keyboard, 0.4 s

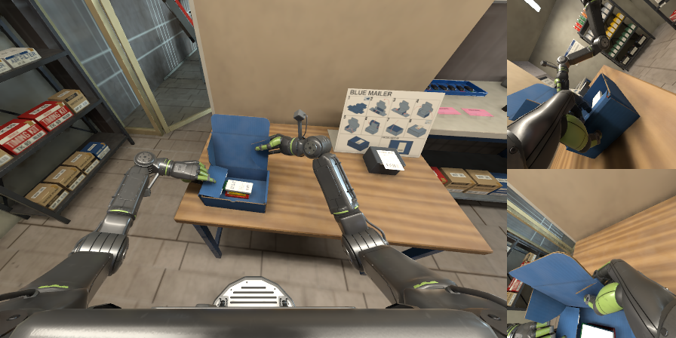R 19 439 478, -93 38 2, 16 35 92, 4, tips 14 37 124, 23 54 125, 4 57 124, -13 59 120, -27 64 109. L -188 556 396, 53 83 18, -84 49 23, 22, tips 15 -26 124, 14 -82 125, 6 -44 73, -10 -41 64, -21 -39 58. Base. Head 0 50. Camera 624, 0 77 64, 100 0 0

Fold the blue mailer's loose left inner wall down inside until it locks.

R> r1 s1 x4 index 0 -1 -1 L> d4 f13 s4 i2 q5 j18 x13 middle 0 0 -1
